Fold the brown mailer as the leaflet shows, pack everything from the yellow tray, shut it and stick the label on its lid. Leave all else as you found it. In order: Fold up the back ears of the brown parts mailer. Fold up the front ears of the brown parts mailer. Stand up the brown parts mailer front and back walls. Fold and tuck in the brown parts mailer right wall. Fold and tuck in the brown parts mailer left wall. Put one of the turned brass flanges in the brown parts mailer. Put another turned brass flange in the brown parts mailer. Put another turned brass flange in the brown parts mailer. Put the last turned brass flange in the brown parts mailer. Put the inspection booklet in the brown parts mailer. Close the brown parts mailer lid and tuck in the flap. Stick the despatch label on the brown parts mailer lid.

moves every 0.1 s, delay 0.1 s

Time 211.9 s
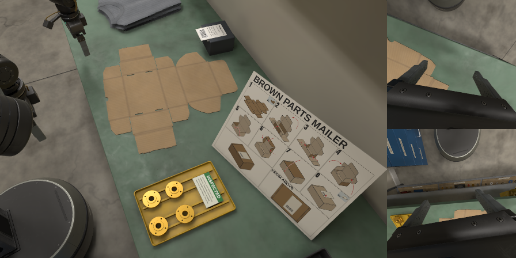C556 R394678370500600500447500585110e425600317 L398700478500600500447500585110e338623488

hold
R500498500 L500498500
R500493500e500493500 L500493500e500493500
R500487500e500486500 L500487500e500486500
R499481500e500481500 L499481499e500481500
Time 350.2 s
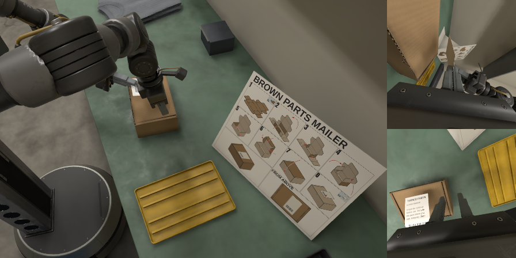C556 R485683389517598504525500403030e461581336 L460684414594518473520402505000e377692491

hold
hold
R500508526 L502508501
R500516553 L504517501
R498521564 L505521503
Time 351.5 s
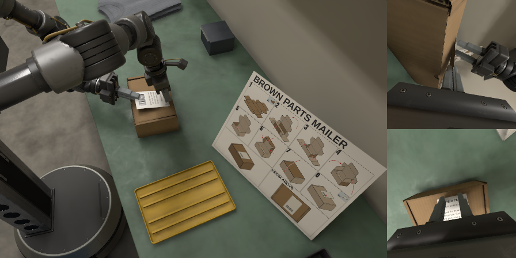C556 R484703417517599504525500403030e457604363 L460701414596512473514401504000e371694491

Re503512497
R499499499
R497494498 L499499499500501500514
R489494497 L500497500500501500509
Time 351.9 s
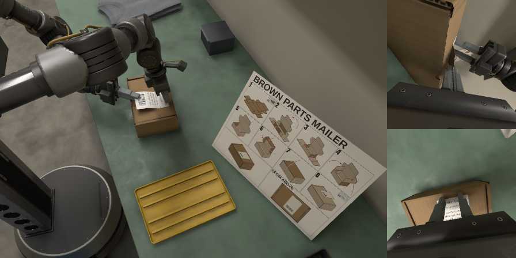C556 R484704418517598504525500403030e458606362 L460701414596512473513401503000e370694490

R483497495 L500496500500500500500
R486505496 L500497500
R495510498 L498498500
R500509500 L490498503
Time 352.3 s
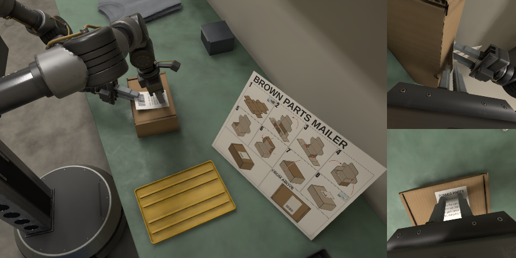C556 R478704416517598504525500403030e459605360 L460700414596512473513401503009e371694491

R501505500 L481497506e488500508
R499499500 L477496510
R496494499 L480496513500500500512
R489493497 L483494517
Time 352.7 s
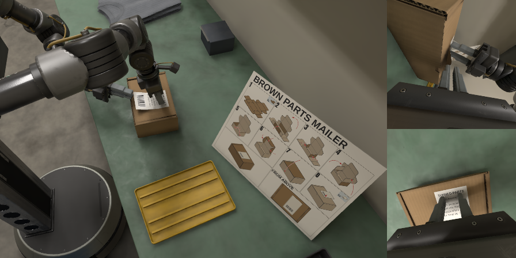C556 R478704416517598504525500403030e459606360 L453699416595512473513401503009e366694493

R483497495 L485492521500500500524
R486505496 L487491525
R495511499 L490491528500500500514
R500510500 L492492530
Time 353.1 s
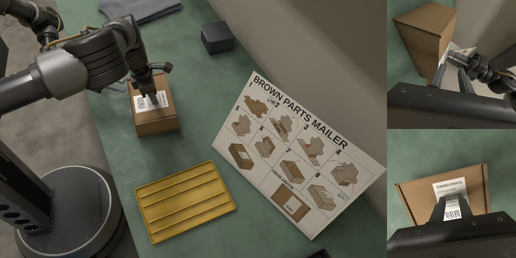C556 R473704414517598504525500403030e460604359 L447696425595512473514401503033e359689502

R500504500 L494494528e492478526
R499499500 L497497517
R496493499
R489492497
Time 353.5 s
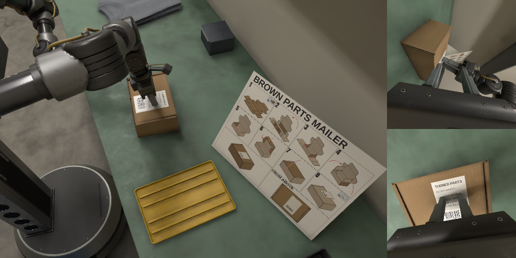C556 R472705415517598504525500403030e460605359 L444693436595513473514401503045e356681512

R483496495
R486506496 L499499499
R495512499e500507502
R500511500e499504503
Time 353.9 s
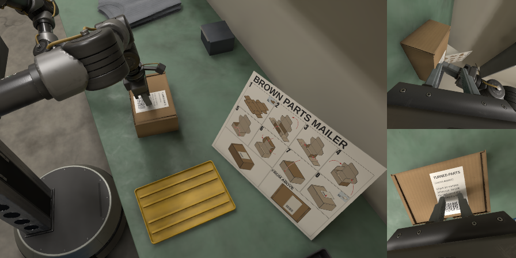C556 R467704413517598504525500403030e460604358 L444693435595512473514401503045e356681512

R500504500
R499498500
R496492499
R489492497
